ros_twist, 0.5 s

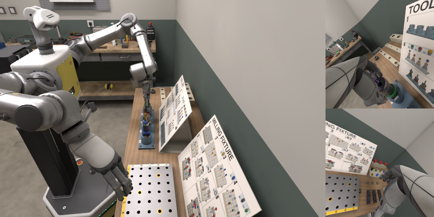R 413 -618 294, 0 0 -100, 81 -59 0, 104, tips 9 -10 133, 25 112 135, 7 113 135, -11 113 131. L 524 85 158, 1 -1 -100, -22 -98 0, 48, tips 13 -19 134, 25 -83 136, 7 -83 136, -12 -83 131. Base. Camera 524 -953 735, 8 83 -55, 100 -10 0

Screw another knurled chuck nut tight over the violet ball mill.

right_twist: {linear: {x: 0.000, y: 0.000, z: 0.000}, angular: {x: 0.00, y: 0.00, z: 0.00}}
right_gripper: {position: 0.104}
right_thumb: {thumb_x: 0.000, thumb_y: 0.000, thumb_z: 0.000}
right_index: {index_x: 0.000, index_y: 0.000, index_z: 0.000}
right_middle: {middle_x: 0.000, middle_y: 0.000, middle_z: 0.000}
right_ring: {ring_x: 0.000, ring_y: 0.000, ring_z: 0.000}
left_twist: {linear: {x: -0.002, y: 0.001, z: 0.000}, angular: {x: 0.01, y: 0.00, z: 2.08}}
left_gripper: {position: 0.049}
left_thumb: {thumb_x: 0.000, thumb_y: 0.000, thumb_z: 0.000}
left_index: {index_x: 0.000, index_y: 0.000, index_z: 0.000}
left_middle: {middle_x: 0.000, middle_y: 0.000, middle_z: 0.000}
left_ring: {ring_x: 0.000, ring_y: 0.000, ring_z: 0.000}
cmd_vel: {linear: {x: 0.000, y: 0.000}, angular: {z: 0.000}}
